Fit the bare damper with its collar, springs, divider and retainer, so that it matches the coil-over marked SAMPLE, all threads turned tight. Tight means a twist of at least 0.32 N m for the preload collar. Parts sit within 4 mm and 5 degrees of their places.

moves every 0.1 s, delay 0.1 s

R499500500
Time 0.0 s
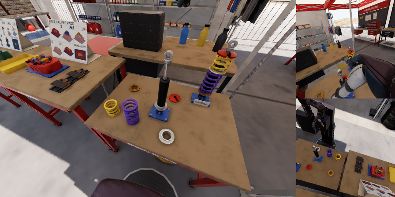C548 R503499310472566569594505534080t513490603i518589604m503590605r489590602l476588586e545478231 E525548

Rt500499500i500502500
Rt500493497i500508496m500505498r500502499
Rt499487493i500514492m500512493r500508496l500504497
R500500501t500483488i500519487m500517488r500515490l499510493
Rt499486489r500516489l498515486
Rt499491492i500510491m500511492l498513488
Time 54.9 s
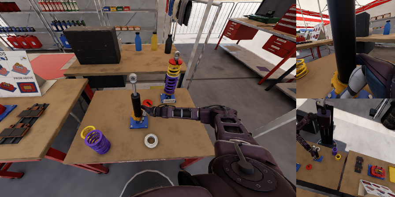C548 R482642340428566477457484589080t513479598i518601597m504600600r489599596l476597579e577589302 E483548

Rt496516505i501505497m500501501r498488503l496490506
Rt496523505i500505497m500504500r501497503l497489506
Rt497521503r502489502l498489505
Rt495523502i500502498m500504499r502488502l501490504
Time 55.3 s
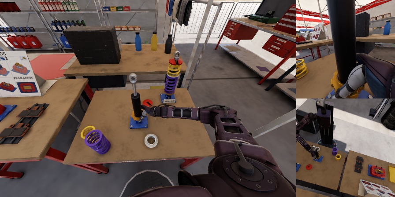C548 R482642340428566477457484589080t512492604i520609593m504600603r487590600l471584587e577589302 E483548

Rt491524501l502490503
Rt489524501i500501499m500502500l502490503
Rt487525501i501504497l502490503
Rt486526500l502490503
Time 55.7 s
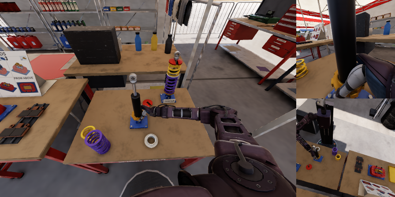C548 R482642340428566477457484589080t511495604i520609593m504604602r488591600l471579590e577589302 E483548

Rt486527500i500502498
hold
R498501499500503500500
R498501498500510500500
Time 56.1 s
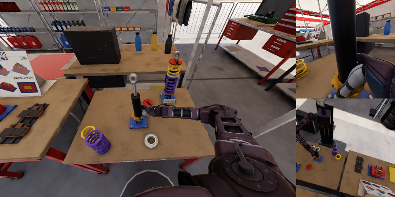C548 R482642340428566477457484589080t510494604i521612590m503604602r487591600l469579590e577589303 E483548

R498502498500516500500
R499502498501519500500t503526504i500499501l503492503
R500502498501518500500t510527505l503490503
R500502498501515500500t517526505r500488502l502489503
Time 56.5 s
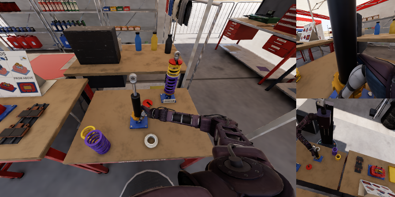C548 R481641340426566489472485595080t503492602i520612590m503604602r489591600l469582589e578600293 E483548

R497503498500511501500t517525504r497487502l502491503
R494501499500509501500t515524503r498491502l503493502
R494501499500508501500t509523503
R494500499499508501500
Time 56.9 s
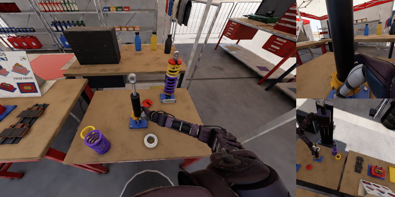C548 R482642340425567501487484598080t511495604i520611591m503604602r489588601l469579590e576608286 E483548

R496501498499508501500t490518501
R496502497499507501500t482515500l504493502
R497503497500508500500t483516499
R497503497500508499500t485515499r501493501
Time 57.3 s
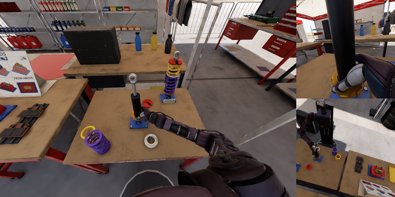C548 R481641341425565507496484599080t518504607i520611591m503604602r487586601l468579590e574612282 E483548

R497504497500508499500t487515499l506492503
R497505498501508499500t489516500r501492501
R497506497501511499500
R497506497501516499500
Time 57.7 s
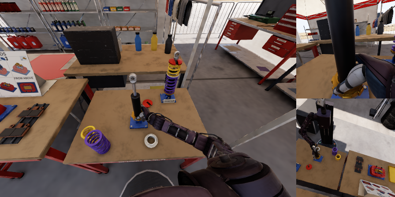C548 R481641341425565513504485599080t514502606i520611591m503604602r488586601l469580590e572615279 E483548

R496506497501517499500
R496507499501513499500
R497508500500509499500l503493502
R497509500500508500500
